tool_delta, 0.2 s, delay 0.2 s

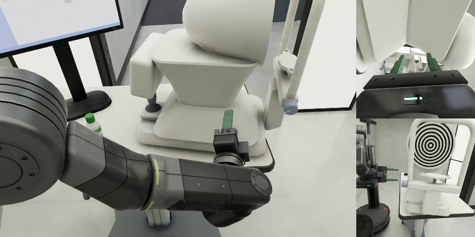R 112 420 488, 21 -4 98, -25 -97 1, 58. Camera 627, -4 63 78, 100 6 0

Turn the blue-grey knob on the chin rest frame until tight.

R443491502502501466500
